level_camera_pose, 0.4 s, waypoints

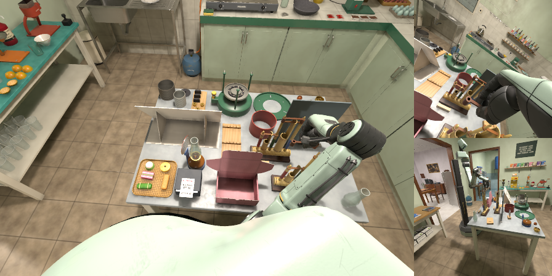R 351 595 400, 0 100 7, 20 -7 98, 3, tips 19 44 148, 31 64 150, 9 66 150, -13 52 68. Base. Head -39 55. Camera 974, 0 82 57, 100 0 0
R588649350500600507520493598003t500500500i500500500m500500500r500500500 B500500500 E500500

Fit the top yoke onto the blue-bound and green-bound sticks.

R610648347501600509519491598000t502518494i498491496m499491496r500500499
